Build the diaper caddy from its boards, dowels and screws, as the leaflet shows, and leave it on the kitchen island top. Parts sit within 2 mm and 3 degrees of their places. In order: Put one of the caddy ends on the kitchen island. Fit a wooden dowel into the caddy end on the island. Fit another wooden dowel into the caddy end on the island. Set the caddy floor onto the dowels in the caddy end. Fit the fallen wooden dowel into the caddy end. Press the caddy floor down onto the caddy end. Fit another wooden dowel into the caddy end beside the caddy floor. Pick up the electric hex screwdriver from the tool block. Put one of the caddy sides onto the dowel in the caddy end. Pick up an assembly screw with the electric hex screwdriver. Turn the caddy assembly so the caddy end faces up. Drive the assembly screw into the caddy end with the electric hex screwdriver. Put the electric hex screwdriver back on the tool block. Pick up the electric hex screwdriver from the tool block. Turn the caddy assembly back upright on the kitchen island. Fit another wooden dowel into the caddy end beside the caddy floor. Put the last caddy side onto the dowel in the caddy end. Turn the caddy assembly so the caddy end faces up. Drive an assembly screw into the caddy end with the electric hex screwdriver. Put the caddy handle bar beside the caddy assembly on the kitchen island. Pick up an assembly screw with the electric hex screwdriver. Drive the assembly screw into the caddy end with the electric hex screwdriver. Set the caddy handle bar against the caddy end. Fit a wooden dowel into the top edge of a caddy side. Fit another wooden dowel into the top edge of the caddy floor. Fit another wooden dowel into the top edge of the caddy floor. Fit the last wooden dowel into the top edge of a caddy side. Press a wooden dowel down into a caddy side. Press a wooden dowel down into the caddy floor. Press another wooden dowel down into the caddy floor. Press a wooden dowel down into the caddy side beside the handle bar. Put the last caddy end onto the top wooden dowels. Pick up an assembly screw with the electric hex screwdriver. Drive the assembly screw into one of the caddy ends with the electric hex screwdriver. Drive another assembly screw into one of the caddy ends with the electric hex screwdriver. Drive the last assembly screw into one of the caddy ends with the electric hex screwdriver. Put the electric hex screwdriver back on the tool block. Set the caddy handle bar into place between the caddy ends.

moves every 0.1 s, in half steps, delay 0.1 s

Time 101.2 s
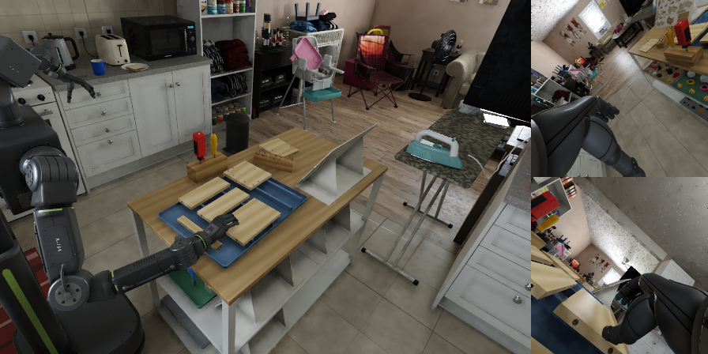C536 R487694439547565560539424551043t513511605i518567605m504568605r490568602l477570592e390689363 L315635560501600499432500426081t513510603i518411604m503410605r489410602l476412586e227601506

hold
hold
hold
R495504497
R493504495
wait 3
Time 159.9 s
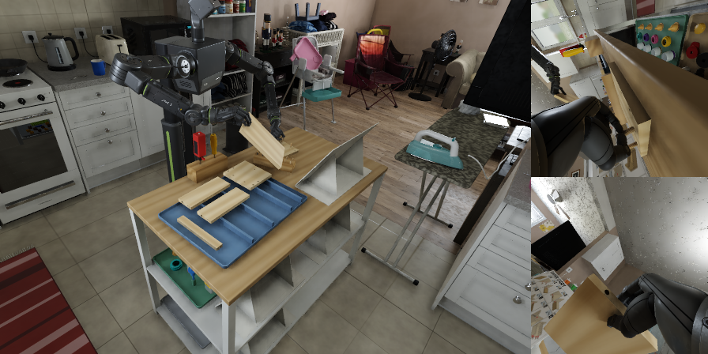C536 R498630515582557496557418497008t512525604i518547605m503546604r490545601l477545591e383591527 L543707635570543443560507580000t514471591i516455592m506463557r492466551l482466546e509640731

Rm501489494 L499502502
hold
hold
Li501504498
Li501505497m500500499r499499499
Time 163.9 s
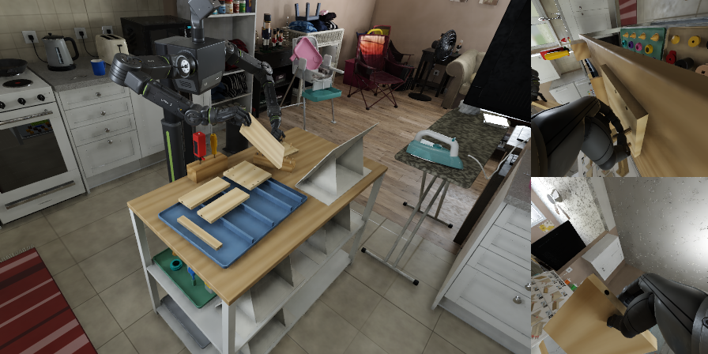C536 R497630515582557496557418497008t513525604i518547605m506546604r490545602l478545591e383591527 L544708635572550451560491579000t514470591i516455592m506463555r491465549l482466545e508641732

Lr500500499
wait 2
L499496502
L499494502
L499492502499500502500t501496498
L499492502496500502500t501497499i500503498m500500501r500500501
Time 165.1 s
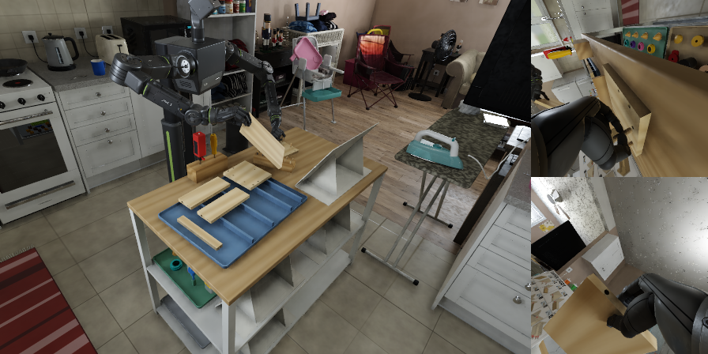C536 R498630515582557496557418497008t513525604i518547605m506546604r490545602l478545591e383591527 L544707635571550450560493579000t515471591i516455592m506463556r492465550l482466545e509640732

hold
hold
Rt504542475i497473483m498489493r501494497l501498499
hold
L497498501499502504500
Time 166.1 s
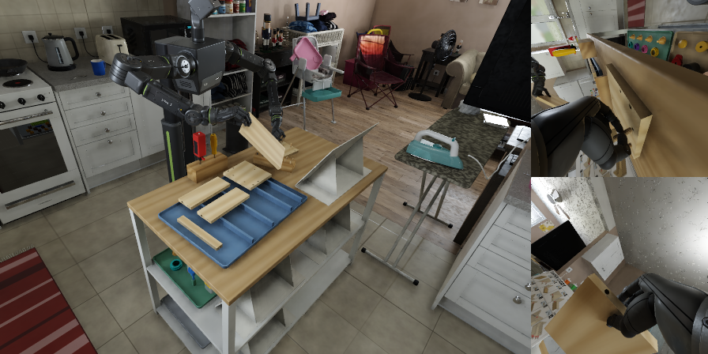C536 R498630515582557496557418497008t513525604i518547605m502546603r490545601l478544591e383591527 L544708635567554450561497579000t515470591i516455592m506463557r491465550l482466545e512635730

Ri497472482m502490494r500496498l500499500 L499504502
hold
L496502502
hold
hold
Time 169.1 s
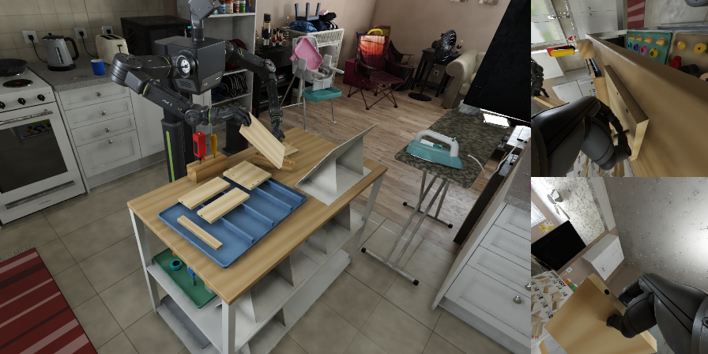C536 R498630515582557496557418497008t513525604i518546605m507546603r490544602l477544591e383591527 L544709635567555450561497579001t515472591i516454592m506463557r491465550l481465545e512636730

Lt500506500i499492500m500500502r500500501l500500501
Lt499507500i499490499m500501504r500500502
L496498502t499504500m500501504l501502503
Rt502543475m499491495l502497499 Li499496500m499500503
Lm499500502r500500502l500501502
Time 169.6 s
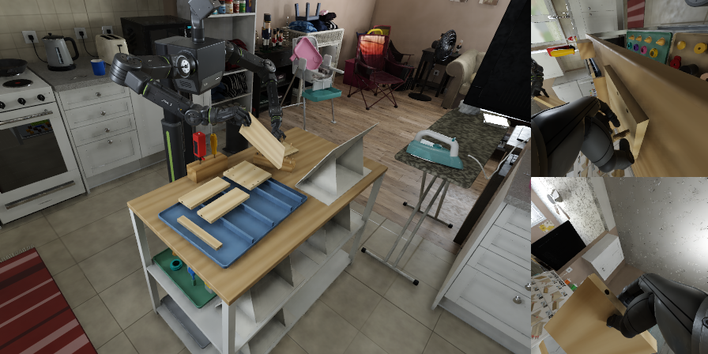C536 R498630515582557496557418497008t513525604i518546605m505546603r490544602l477544591e383591527 L544709635567555451561497579012t514478591i515443591m506464561r492465552l482467547e512636730

Lt500500499l500500501
Lm500500501l500500501
Lr500500501l501500501
Lr500501501
Ll500500501
Ll500500501
Lr500501501
hold
hold
Ri497472483l503496498
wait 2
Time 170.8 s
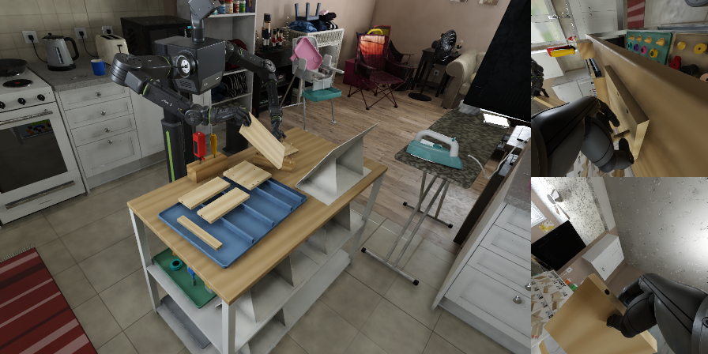C536 R498630515582557496557418497008t513525604i518547605m505546603r490544602l478543591e383591527 L544709635567555450561497579012t514478590i514443592m505464562r492467556l482467550e512636730

R508516510503498502500l502498499 L494492505
R518534523504494508500 L488486511
R532546552504486512500 L480476515
R539544581499478516500 L476470517
R545534604496472517500 L475464519
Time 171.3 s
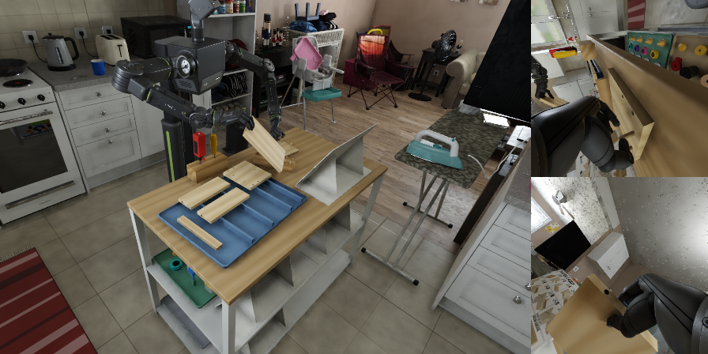C536 R502637522578563503563422499008t513525604i518547606m505546603r490544602l478544591e385600525 L541706637567555451561497579012t514478590i514443592m505464562r492467556l482467550e509636734

R546522617493470517500 L477460518
R547510615493472514500e542586492 L480458515e490494522
R548502613494472513500e558564489 L482458512e485490529
R551496616495472514500e573546490 L485456511e483490527
R553494620497470515500 L488456511500500500500e482494526
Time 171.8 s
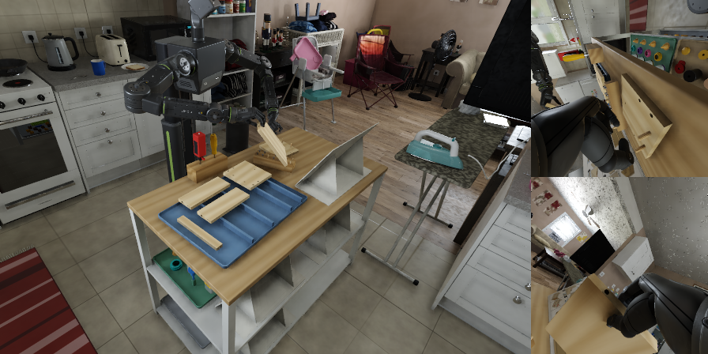C536 R513641546568572515570431516008t513525604i518547606m505546603r490544602l478544591e394617523 L537697640567555451561497579012t514478590i514443592m505464562r492467556l482467550e505634741

R554490622499470516500l500498499 L502456508504500501500e493488517
R556490624500468517500 L515462506510498502500e507480505
R556490624502468518500 L529468503514500505500e526462491
R555492621504468519500 L537472506514502507500
R553494620504468519500 L543474512513506509500
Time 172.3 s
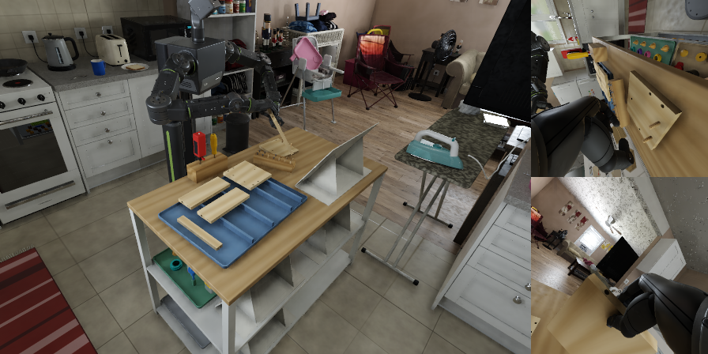C536 R525641571552580529574441532008t513525604i518547606m505546603r490544602l477544591e417627524 L541690641566560455561493579012t514478590i514443592m505464562r492467556l482467550e507629742

R552496621504468519500 L542474517509510511500e524458490
R551500623504468519500e626512539 L540474520505512511500
R551506623501470520500 L536474522502514511500
R552514621495472521500 L536476525499514509500
R552520619491474520500 L535480527497512508500
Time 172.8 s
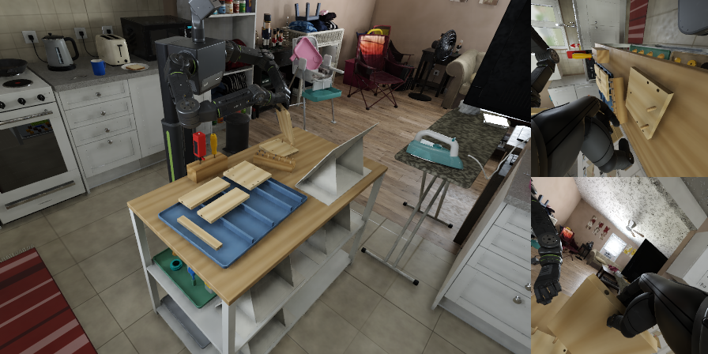C536 R537643597530587540573452548008t513525604i518547605m505546603r490544602l478544591e443630532 L550685645557567452568494573013t514478590i514443592m505464562r492467556l482467550e509624742

R553528617483476517500 L533480533494514508500
R552536614476478517500 L528482537492514509500
R548536606469480513500 L518482537490516508500
R540532596463482508500e595464588 L509484536488514506500
R526520579463484504500 L502486528488512504500
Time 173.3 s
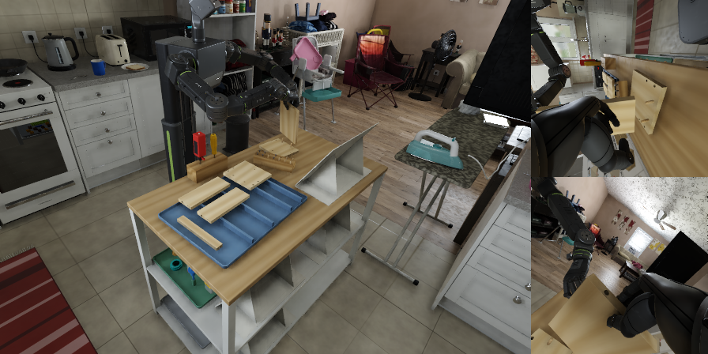C536 R548651620513595527568472567008t513525604i518547605m505546603r490544602l478544591e467627550 L555682652547567443576502565013t514478590i514443592m505464562r492467556l482467550e507627743

R513508562467484502500t503543474r501495497l502498499 L497490522489508502500
R503498546476488500500 L493492514492506502500
R497494532483490500500 L493494510494504501500
R496492517
hold
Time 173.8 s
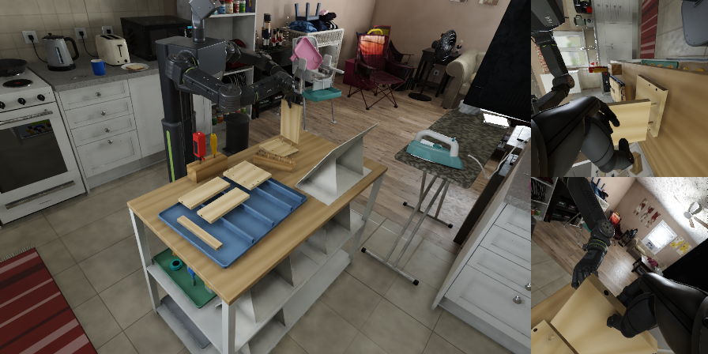C536 R550652630510599510562486577008t513525604i518547605m505546603r490544601l478544591e475622559 L555680656544564437579507561013t514478590i514443592m505464562r492467556l482467550e505627745

hold
hold
R497496501500500500500
hold
Rr500496498l501499499
hold
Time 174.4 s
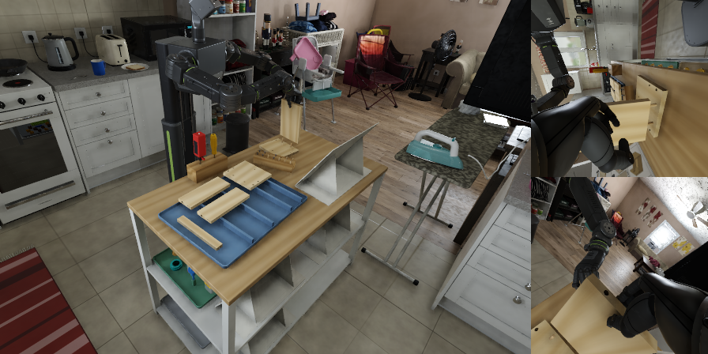C536 R550652630510599510562486577008t513525604i518547605m505546603r490544601l478544591e475621560 L555680656544564437579507561013t514478590i514443592m505464562r492467556l482467550e505627745

hold
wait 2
R495494497
R495492497 L497496498
Rt504543475l500499500
hold
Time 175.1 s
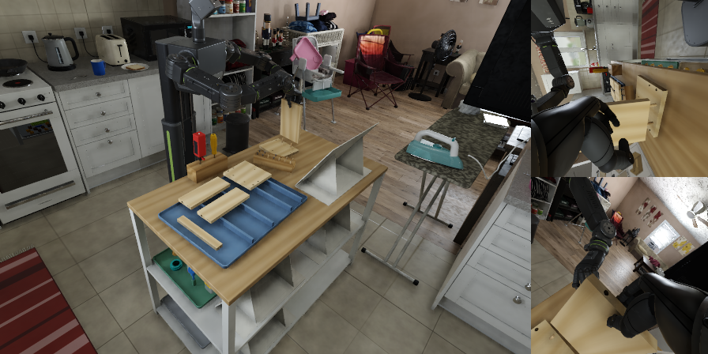C536 R550652630510599510562486577008t513525604i518547605m505546603r490545601l478544590e475621559 L555680656544564437579507561013t514478590i514443592m505464562r492467556l482467550e505627745

L497498498
hold
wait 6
R497498498499500502500
R496498499498502503500
R497500501495502504500
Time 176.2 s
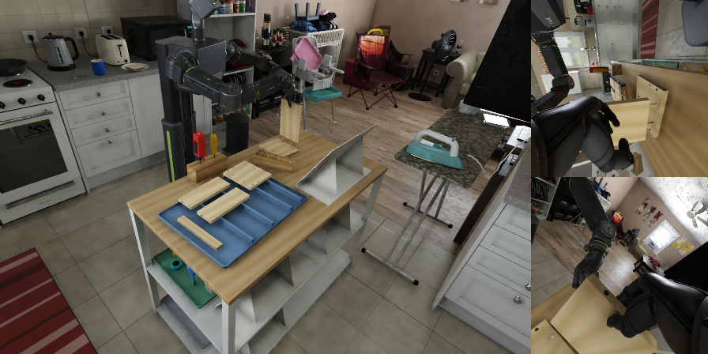C536 R550652630509599510562487577008t513525604i518547605m505546603r490545601l478544591e475621559 L555680656544564437579507561013t514478590i514443592m505464562r492467556l482467550e505627745

R497500501494502505500
R497502501494502505500
R497500501495504507500
R497500501497504505500
R497500501495502504500
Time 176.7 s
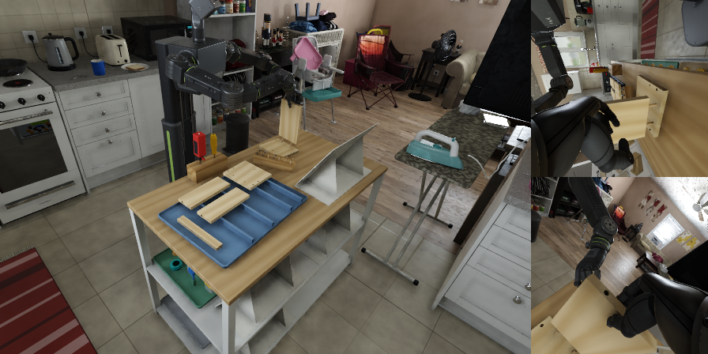C536 R550653630505600506564492576008t513525604i518547605m505546603r490545601l478544591e477619561 L555680656544564437579507561013t514478590i514443592m505464562r492467556l482467550e505627745

hold
hold
hold
hold
hold
hold
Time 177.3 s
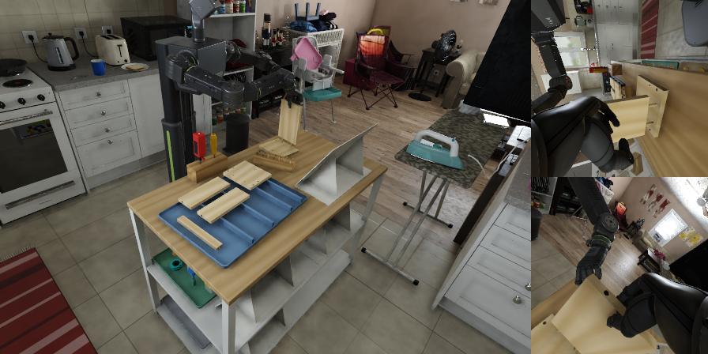C536 R550653630504600504565495576008t513525604i518547605m505546603r490545601l478544591e477619562 L555680656544564437579507561013t514478590i514443592m505464562r492467556l482467550e505627745

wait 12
R497498501
R497500501500502500500
hold
hold
R496498499
hold
R497500498
R497502498
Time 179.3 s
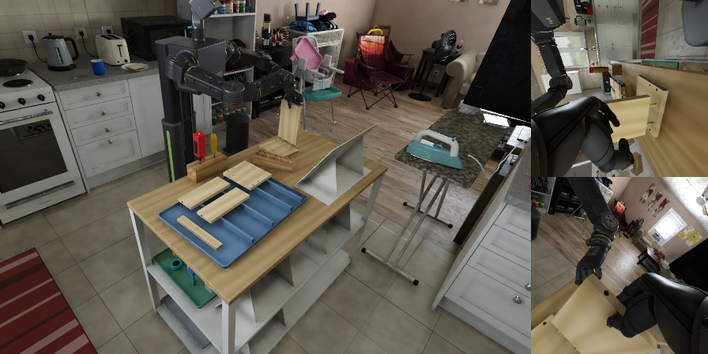C536 R550654630503600504565495575008t513525604i518547605m505546603r490545601l478544591e477619562 L555680656544564437579507561013t514478590i514443592m505464562r492467556l482467550e505627745

R497504498
R496504499
R496506499
R496508499t505543474l502498499
R496508499
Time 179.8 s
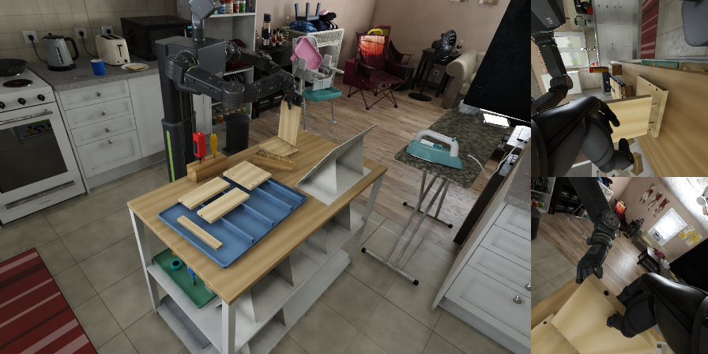C536 R550655630504600504565495575008t513525604i518547605m505546603r490545601l478544591e477620562 L555680656544564437579507561013t514478590i514443592m505464562r492467556l482467550e505627745

R497512498
R498516499
R498518499l500499500
hold
hold
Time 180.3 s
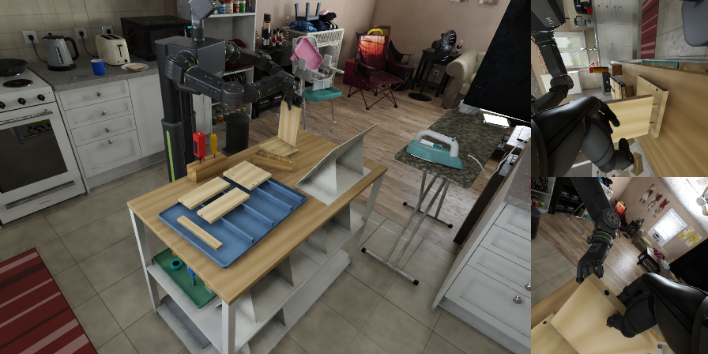C536 R550656630504600504565494576008t513525604i518547605m505546603r490545601l478544591e477621563 L554680656544564437579507561013t514478590i514443592m505464562r492467556l482467550e505627745

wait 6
R497510498t502527489i499483492m500495498r500498499
R497506498t500503500i500498500m500499500r500499500l500499500
Rt500499500i501501500m500501500r500501500l500501500
R497504498t500499500i502502500m500501500r500502500l500502500
R496498499t500499499i501502500m500502500r500503500
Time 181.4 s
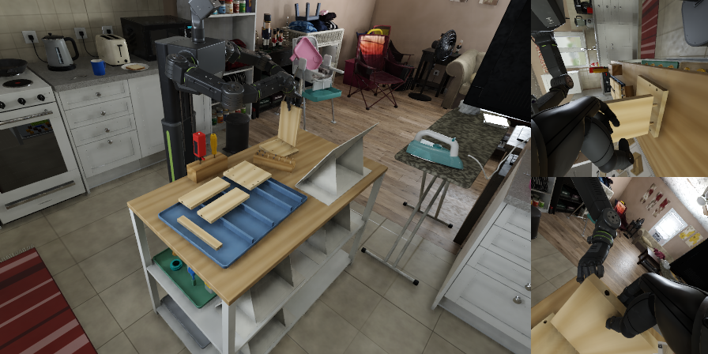C536 R550657630504600504565495576013t513522605i518548606m505547603r489546601l478545591e477621563 L555680656544564437579507561013t514478590i514443592m505464562r492467556l482467550e505627745

R496486499t500499499i500503500m500503500r500503500l500504500
R496470499t500495500i500509500m500510501r500510500l499511501
R496456499t500493500i500512500m499513502r500510501l498515501
R496446499t500495500r500511501l499513501
R498444499r500508501l500509500e508466503
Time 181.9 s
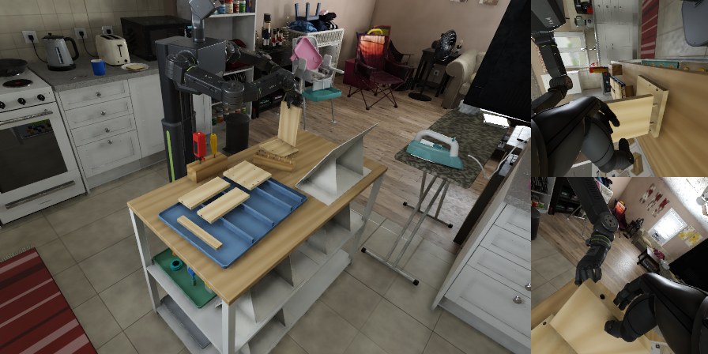C536 R549651630504600504565495575030t513517604i518560606m504560605r489557602l476559592e478618562 L555680656544564437579507561013t514478590i514443592m505464562r492467556l482467550e505627745

R498460499
R497478498t500501500
hold
hold
hold
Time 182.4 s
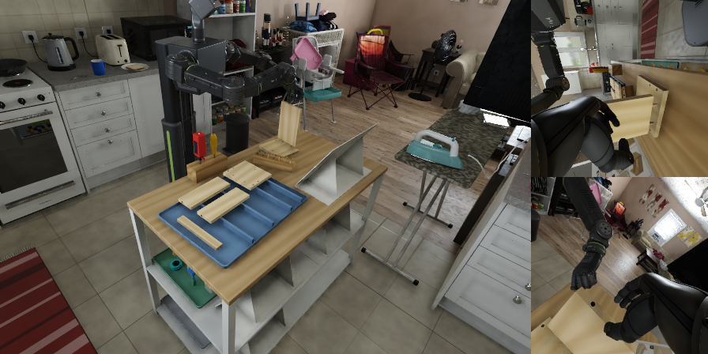C536 R550646630503600504565495575032t513517604i518562606m504561605r489562602l477564592e478615562 L555680656544564437579507561013t514478590i514443592m505464562r492467556l482467550e505627745

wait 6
Lt509496502i499493503m500500502
Lt528482501i499475507m499493524r500500513l500501503
Lt539466492i503452500m498459543r498483537l498495523
Lt533453480i507448489m498422531r494442542l490469537
Lt511450471i507465487m500418504r494415516l481439524
Lt493462475i506484490r496430495l484439504
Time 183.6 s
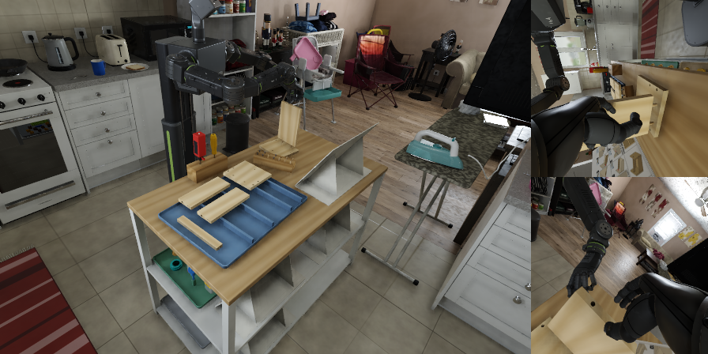C536 R550646630503600504565495575032t513517604i518562606m504561605r489562602l477564592e478615562 L555680656544564437579507561028t557442581i517392591m503411607r488437600l476455581e505627745

Lt492481486i503495495l493463492
Lt493497500i500504504m500498498r500492494l499489494
Lt497511508i494528519m499528512r501516509l501501501
Lt491523512i492555523m500569503r503558510l506528509
Lt482533508i495566515m501579475r505580483l514557494
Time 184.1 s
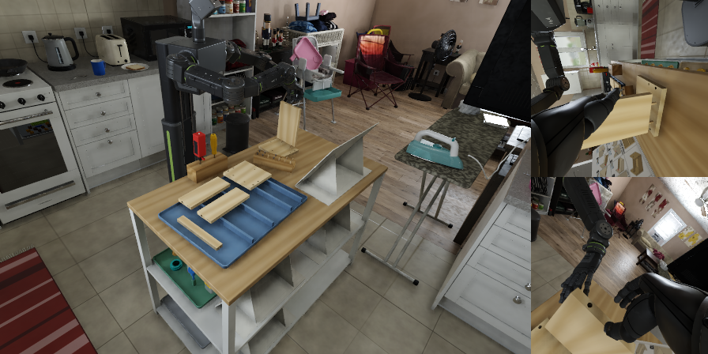C536 R550646630503600504565495575032t513517604i518562606m504561605r489562602l477564592e478615562 L555680656544564436579507561012t548420568i518396597m503393601r486392593l465406580e505627745

Lt472539497i498549504m502556459r505564460l514557475
Lt478528496m501521466r503529458l507537465
Lt487515495l504511476
Lt496505498i500503499m500501495
Lt497503498i501505499r500500498l501500496
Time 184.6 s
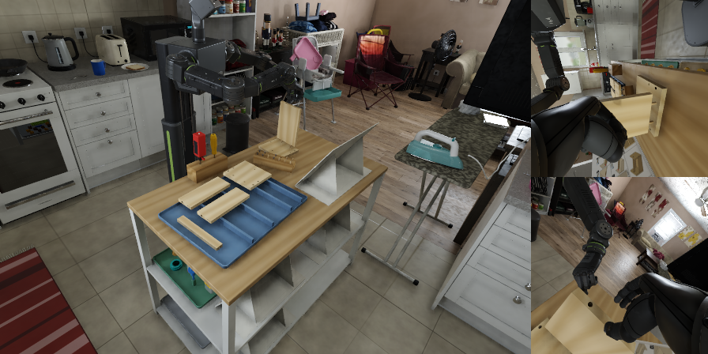C536 R550646630503600504565495575032t513517604i518562606m504561605r489562602l477564592e478615562 L555680656544564437579507561000t520460569i514455606m505463564r492466557l481468554e505627745

Rt510504501i500507500m499503501 Ll501499497
Rt531519495i502528496m499518503r500509501l499503500
Rt543537483i503545487m499539499r498530499l496513498
Rt535551469i504546480m500552489r497545490l493526491
Rt507555461i503531482m501545483r497544484l492532484
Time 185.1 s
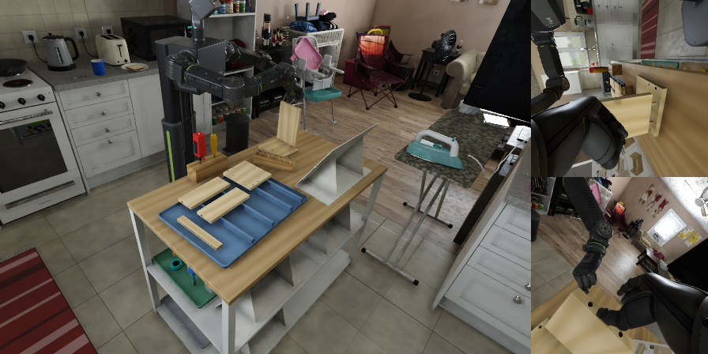C536 R550646630503600504565495575039t550539597i520595600m503588608r488580604l474571591e478615562 L555680656544564437579507561000t518463568i515459605m505464562r492466556l481467551e505627745

Rm501530481r498532481l494526483
Rt489520485l497514489
Rt494504499i498494506m500501499r499506495l499506495
Rt497490507i493471519m499472515r500485510l500496503
Rt491478511i492443522m500428509r503441515l503470514
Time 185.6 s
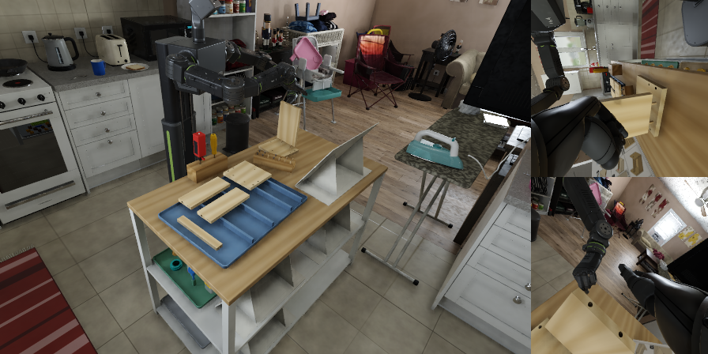C536 R550646630503600504565495575022t550585564i521614589m504625590r485620584l467602573e478615562 L555680656544564437579507561000t518463568i515459605m505464562r492466556l481467550e505627745

Rt482466508i494437514m501419479r506418487l511439502
Rt472461497i498453503m502440462r506433460l513438476
Rt479471495r504468460l507460465
Rt487485494r501494480l503487475
Rt495495498m500498494r500499494l503500489
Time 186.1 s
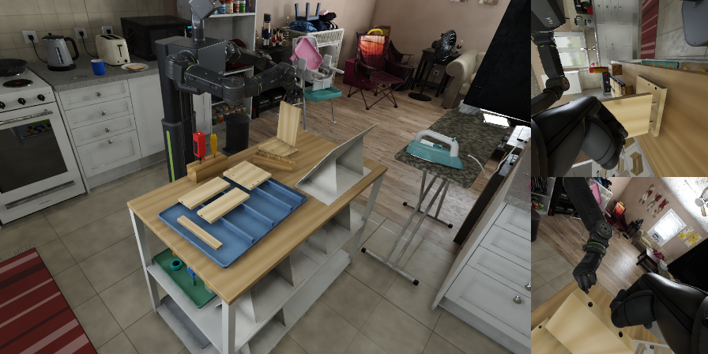C536 R550646630503600504565495575000t522541570i514547606m505537568r492534561l479532557e478615562 L555680656544564437579507561000t518463568i515459605m505464562r492466556l481467550e505627745

Rt497497498i500498499m500500495r500500496 L497498498502500501500
R499498497503500499500i501495499 L492490494504498512500
R503498492506500499500l501500499 L488480489506494523500
R506498485509500497500i501496499 L483456483513490538500
R509500480511500495500i500499500 L482432477516486547500
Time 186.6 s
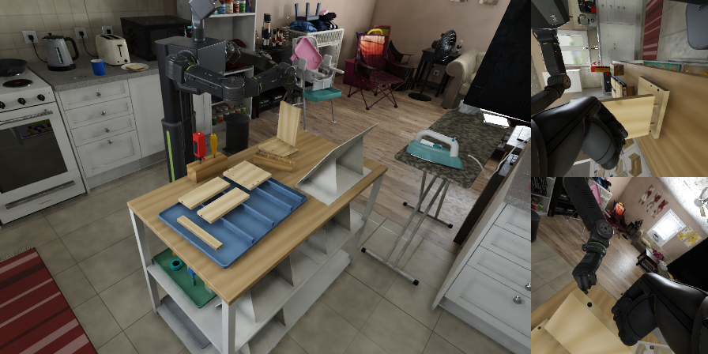C536 R550646630504600506565493575000t518537567i515541605m505537562r492534556l481533551e478616561 L554678655539569439577513563000t518463568i515459605m505464562r492466556l481467550e506626744

R510500478515500493500 L483406476517486549500
R512500476515500493500 L487390474515486542500
R512498476515500493500 L489382473512486535500
R510498478515500493500i500499500 L486382471510484531500e518458488
R512498476515500493500 L481390465511480537500e521456483
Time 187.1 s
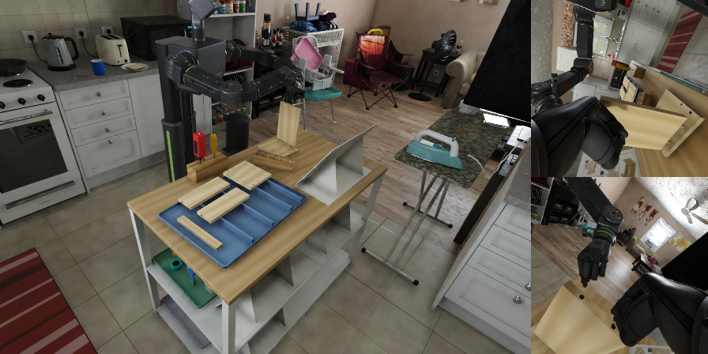C536 R553646625508598515565483574000t518537567i515541605m505537562r492534556l481533551e475620559 L551658650521585451563527573000t518463568i515459605m505464562r492466556l481467550e510617742

R512500476515500493500 L475402459513476545500
R512500476515500493500 L470440455515472552500
R512500476515502493500 L470478455518470554500
R509500480513502495500 L473508462519472550500
R507500483511500495500 L477516470516476543500
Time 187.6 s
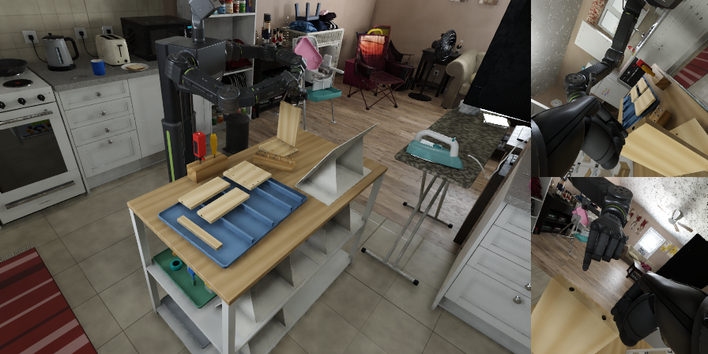C536 R557646621513596526564472572000t518537567i515540605m505537562r492534556l481533551e473624557 L545644642498593463537535586000t518463568i515459605m505464562r492466556l481467550e515612737

R504498488508500496500 L482510480513482531500
R501498491 L486502488510488521500
R499498494 L490498493
R499498497503500499500
hold
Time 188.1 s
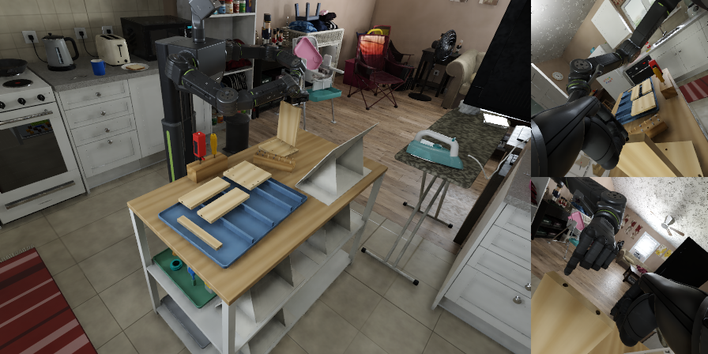C536 R558646619515594530563468570000t518537567i515540605m505537562r492534556l481533551e472626556 L542646639484594470520533592000t518463568i515459605m505464562r492466556l481467550e516612735

L497498498500500500500
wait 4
L497498501
hold
hold
R493510500500496500500 L492508497500494500500
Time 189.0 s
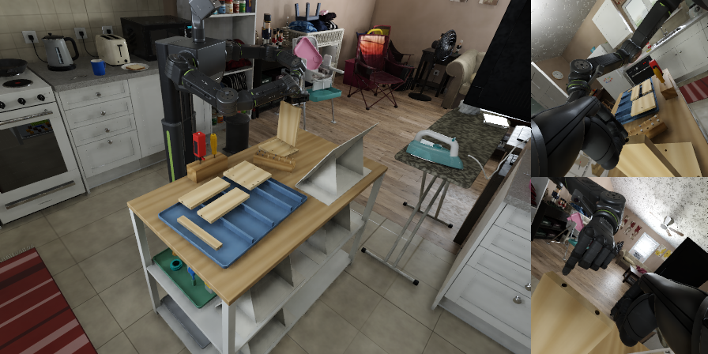C536 R558646619515594531563467570000t518537567i515540605m505537562r492534556l481533551e472626557 L542646639484594470520533592000t518463568i515459605m505464562r492466556l481467550e516612735

R489518502498494499500 L489518495500490500500
R489522502 L488522496
R492518502500496500500 L492518497e500500500
R496518499 L496518499
R498522499 L498522499
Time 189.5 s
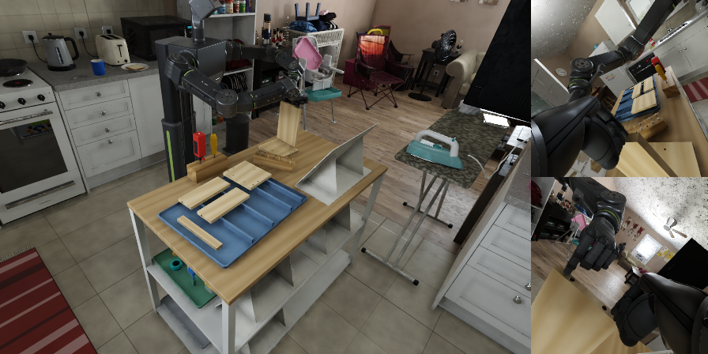C536 R557650620514594531561467572000t518537567i515540605m505537562r492534556l481533551e472628557 L540650638485594469516533593000t518463568i515460605m505464562r492466556l481467550e515612736

R498526499 L498526499
R498532499 L498534499
R501536498 L499536497
R501540498 L499540497
R500542500 L498544499i500501500
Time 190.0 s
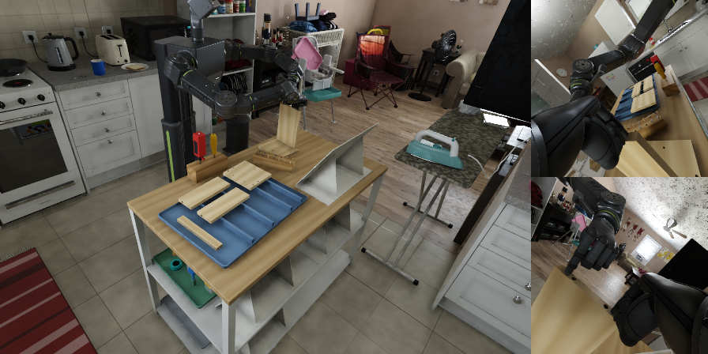C536 R557653619515594532561466572000t518537567i514541605m505537562r492534556l481533551e471630558 L540653638485594468516534593000t518463568i515459605m505464562r492466556l481467550e515614736

R502546501 L498548499
R503548502 L499548497
R504546501 L502546497
R506544502i500498499 L502544497
Ri500497499
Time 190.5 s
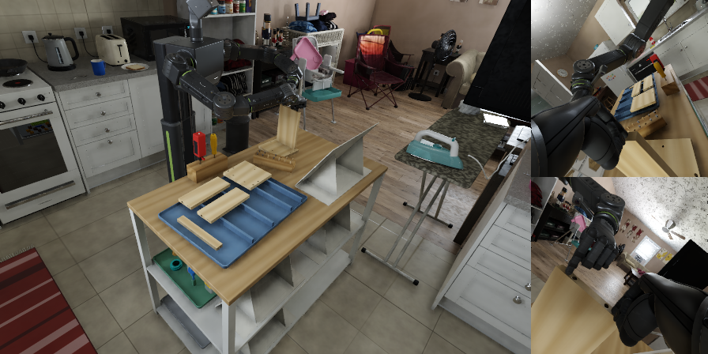C536 R556655619516593532560465572000t518537567i514543605m505537562r492534556l481533551e471632558 L540655638486594467516535592000t517463568i514460605m505464562r492466556l481467550e515615735

Ri501496499
R508542503497500505500i501497499
Ri501495498
Ri500497499
R506540502
Li500501500
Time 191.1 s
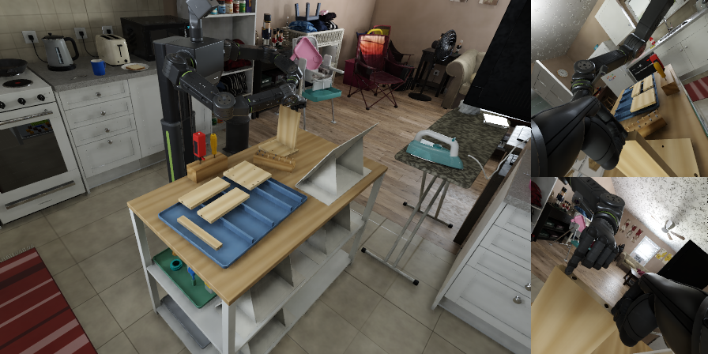C536 R556655619516593532560465571000t518537567i514541605m505537562r492534556l481533551e471632558 L540655639486593467516535592000t517463568i514459605m505464562r492466556l481467550e515615736

R506544502
R506548502
L503542495
hold
R506548502
Ri500497499
Li500502499
hold
Ri501497499
R506544502i501496499 L502540494
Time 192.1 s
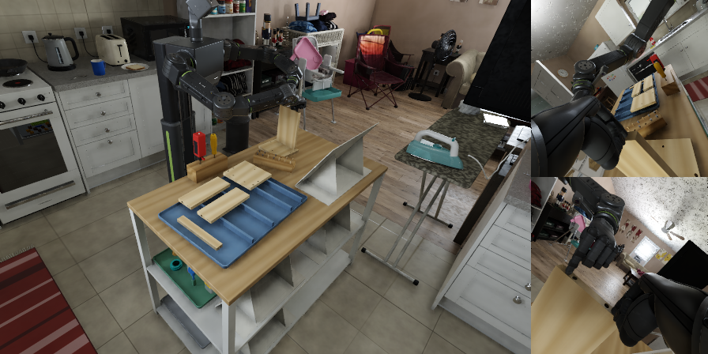C536 R556655619517593533560464571000t518537567i514542605m505537562r492534556l481533551e471632558 L540655639486593467516535592000t517463568i514458605m505464562r492466556l481467550e515615735

R506530502e502498501 L502528497
R506510502 L502512497i500503499
R505484503 L502486497i500503499
R503458502i501495498 L501462496
R500440500i500495498 L498442499i501504499e504472498
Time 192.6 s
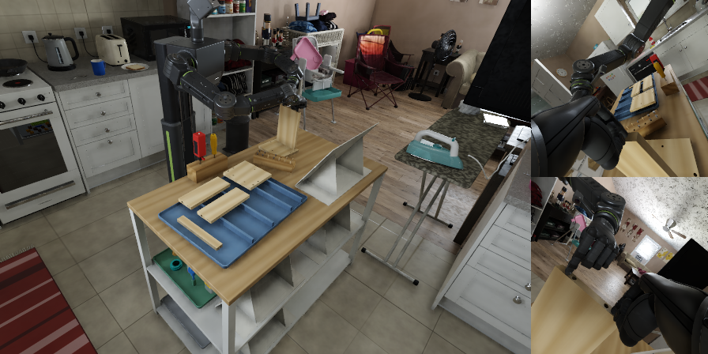C536 R557654619514594531561467572000t518537567i515539604m505537562r492534556l481533551e471630558 L541654638485594469516533593000t517463568i515460604m505464562r492466556l481467550e515614736

R493434500i499500500 L490436500i500501500e503470499
R490448500i499502501 L489448502i500499500e502472501
R493462500i499503501 L493462500e503486495
R498480499 Le505494493
hold
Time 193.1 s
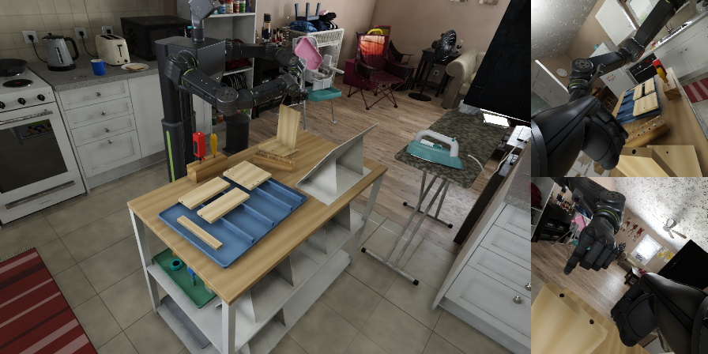C536 R557643620514594531561467572000t518537567i515539604m505537562r492534556l481533551e473624557 L540643638485594469516533593000t517463568i515462604m505464562r492466556l481467550e515609736

L498500499i500499500
hold
Li499498501
hold
Li499497501
